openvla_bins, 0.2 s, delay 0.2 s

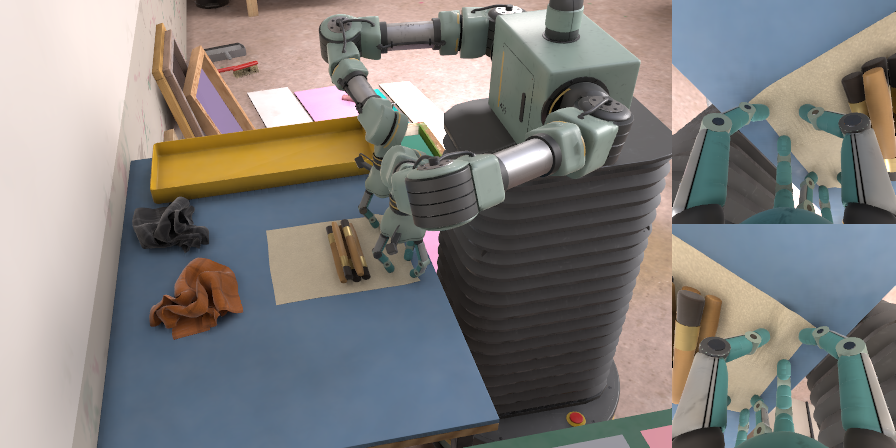R 116 -8 1522, 6 79 62, 98 -15 10, 41, tips 0 -27 146, 24 14 146, -26 15 146. L 141 84 1405, 5 78 62, -98 14 -10, 41, tips 0 28 146, 24 -14 146, -26 -15 146. Base. Camera 961, -5 -78 -62

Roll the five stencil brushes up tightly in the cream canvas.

126 128 128 128 128 128 31 128 130 128 127 127 128 129 128 128 126 129 128 128 128 128 54 128 126 128 127 129 128 129 129 128 128 128 128
